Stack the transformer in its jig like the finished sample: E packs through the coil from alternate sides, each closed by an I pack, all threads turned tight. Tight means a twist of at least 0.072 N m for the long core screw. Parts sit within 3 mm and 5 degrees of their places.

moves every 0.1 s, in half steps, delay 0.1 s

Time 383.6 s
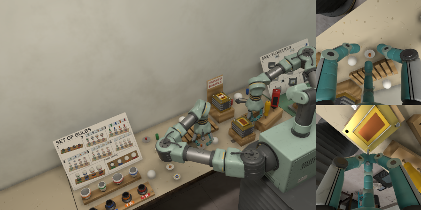C539 R600795558500600500576500565000t500492646i505504646m493504646e665711572 L526799527500600500410500456038t500527647i523486647m476487647e482750474

R506498497
R507498498
R506498503
R503498503
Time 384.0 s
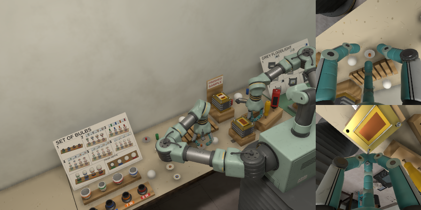C539 R601795558500600500576500565000t500492646i506503646m493504646e665711572 L526799527500600500410500456038t500527647i523486647m476487647e482750474

R500498503
R497498500
hold
R500498497
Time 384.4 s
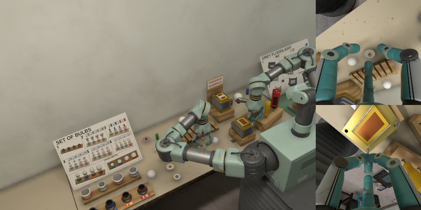C539 R601795559500600500576500565000t500492646i506503646m493504646e665711572 L526799527500600500410500456038t500527647i523486647m476487647e482750474

R501502496
R503506497
R503510497
R503512497
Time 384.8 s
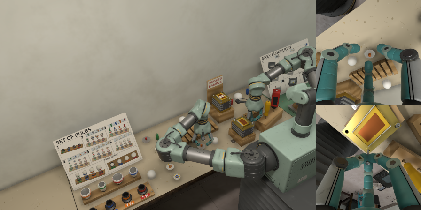C539 R600796558500600500576500565000t500492646i506503646m493504646e665712572 L526799527500600500410500456038t500527647i523486647m476487647e482750474

R503514497
R501494499
hold
hold
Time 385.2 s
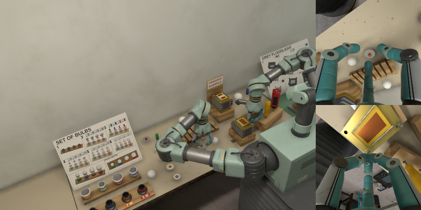C539 R600796558500600500576500565000t500492646i506503646m493504646e665712573 L526799527500600500410500456038t500527647i523486647m476487647e482750474

hold
hold
hold
R504498498t499508496i491495494m511491492
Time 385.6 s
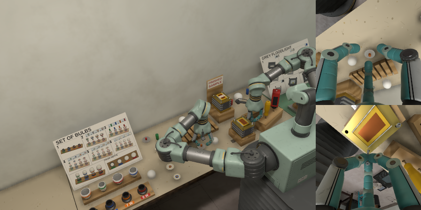C539 R600796558500600500576500565000t500492646i506503646m493504646e665712572 L526799527500600500410500456038t500527647i523486647m476487647e482750474

R506500500500498500500t499511494i487492491m515489489
R509502502t499511494
R507502507t499511494
R505504507t499511494
